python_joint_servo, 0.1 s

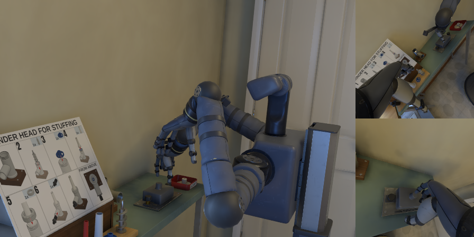R joints 112 7 -101 109 -100 100 -51, 456 16 117, 1 0 -100, 86 -52 1, 47, tips 15 4 124, 15 89 125, 7 43 74, -10 40 65, -21 39 59. L joints 98 97 -31 127 123 -105 24, 250 350 317, 0 0 -100, -94 34 0, 96, tips 15 12 123, 21 -106 124, 4 -106 125, -13 -107 122, -28 -104 102. Torso joints 618. Base. Camera -262 1520 669, 40 -90 -19, -91 -42 7
right.servo_j([1.953, 0.122, -1.754, 1.895, -1.751, 1.750, -0.883])
right.gripper.move(0.047)
right.move_thumb(0.015, 0.004, 0.124)
right.move_index(0.015, 0.089, 0.125)
right.move_middle(0.007, 0.043, 0.074)
right.move_ring(-0.010, 0.040, 0.065)
right.move_little(-0.021, 0.039, 0.059)
left.servo_j([1.714, 1.700, -0.543, 2.224, 2.153, -1.835, 0.415])
left.gripper.move(0.096)
left.move_thumb(0.015, 0.012, 0.123)
left.move_index(0.021, -0.106, 0.124)
left.move_middle(0.004, -0.106, 0.125)
left.move_ring(-0.013, -0.107, 0.122)
left.move_little(-0.028, -0.104, 0.102)
torso.move(0.618)
base.move(0.000, 0.000, 0.000)

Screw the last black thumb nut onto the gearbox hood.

right.servo_j([2.010, 0.248, -1.730, 2.081, -1.726, 1.724, -0.925])
right.move_thumb(0.014, 0.004, 0.125)
right.move_index(0.015, 0.090, 0.125)
right.move_middle(0.007, 0.043, 0.073)
right.move_ring(-0.010, 0.040, 0.066)
left.servo_j([1.713, 1.703, -0.546, 2.226, 2.152, -1.832, 0.413])
